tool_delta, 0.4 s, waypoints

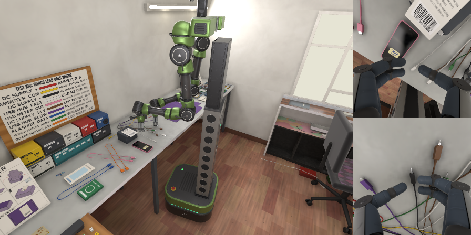R -176 929 1476, -1 100 -3, 5 -3 -100, 19, tips 0 -18 128, 12 18 130, -12 18 130. L -251 833 1228, 2 100 -4, -2 4 100, 23, tips 0 21 129, 12 -20 131, -12 -20 131. Base. Camera 1757, 1 50 86, 100 -2 0

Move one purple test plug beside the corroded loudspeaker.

R500479465498496558503t500499500i500501500m500501500 L500500500500500500501t500500500i500499500m500500500 B500500500
